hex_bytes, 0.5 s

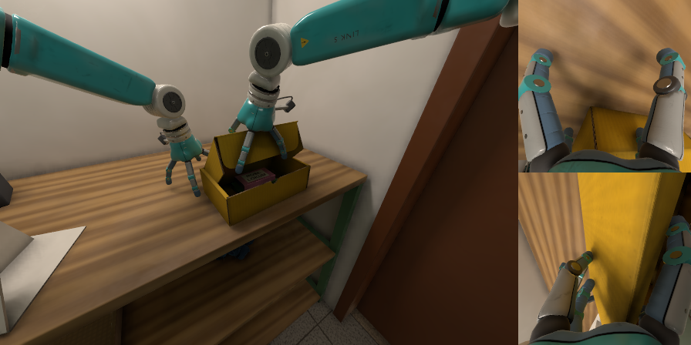R -26 160 415, -24 91 32, -21 28 -94, 110, tips 0 -30 131, 91 0 111, 0 94 110, -31 0 125. L -179 259 441, 14 98 17, -25 -13 96, 126, tips 0 85 116, 84 0 116, 0 -85 116, -85 0 116. Base. Head -2 29. Camera 1147, 0 49 87, 100 0 0

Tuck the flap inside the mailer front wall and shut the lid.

81281E82478788A81C4178007A57F980080080080080080086F8007F4800800800800800800000800800800800800800800800800800800800800800800800800
